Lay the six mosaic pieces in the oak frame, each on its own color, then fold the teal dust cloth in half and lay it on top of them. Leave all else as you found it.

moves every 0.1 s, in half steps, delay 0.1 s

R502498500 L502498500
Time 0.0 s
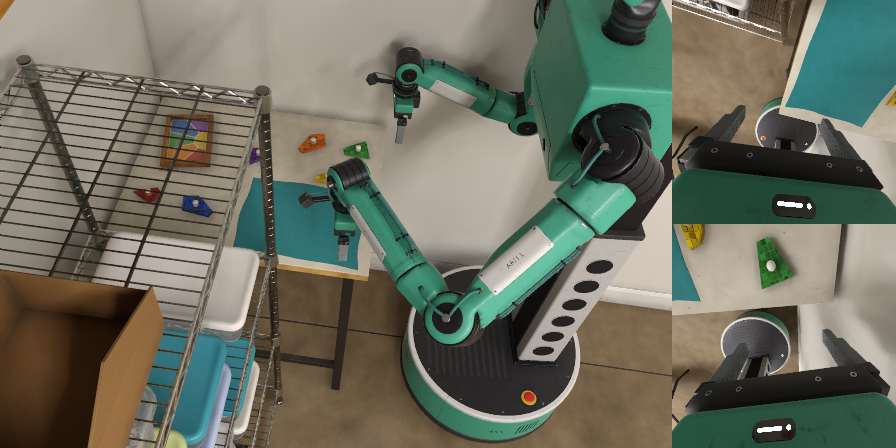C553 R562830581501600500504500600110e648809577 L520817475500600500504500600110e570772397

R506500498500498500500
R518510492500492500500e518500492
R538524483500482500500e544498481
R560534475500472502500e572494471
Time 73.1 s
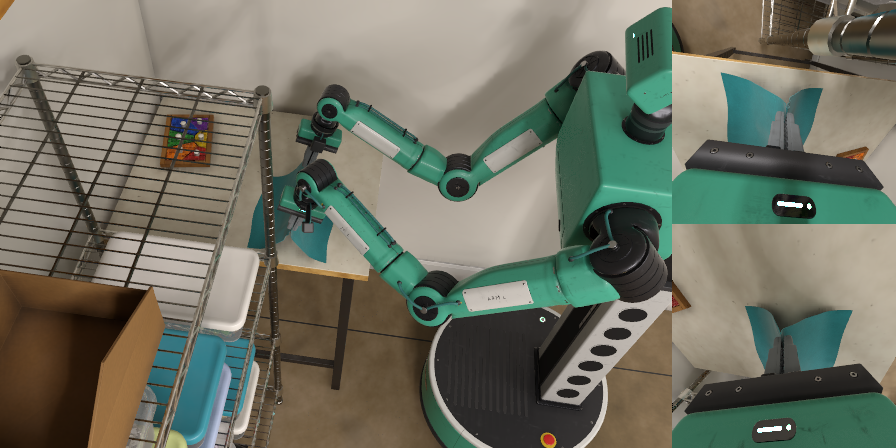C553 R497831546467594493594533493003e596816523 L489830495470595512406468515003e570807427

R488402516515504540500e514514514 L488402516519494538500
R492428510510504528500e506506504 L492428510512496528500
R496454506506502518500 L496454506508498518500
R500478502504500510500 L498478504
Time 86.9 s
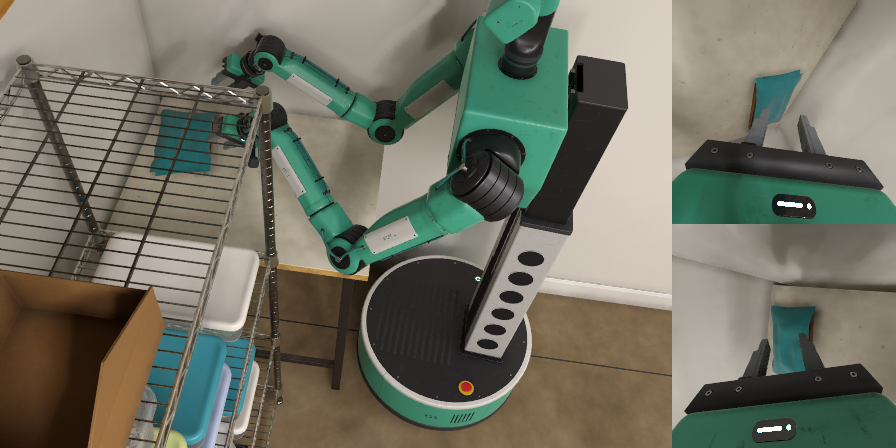C553 R436818603434573521576562520043e553821576 L438817550435570529424437482043e527821469

hold
hold
hold
hold
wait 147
done
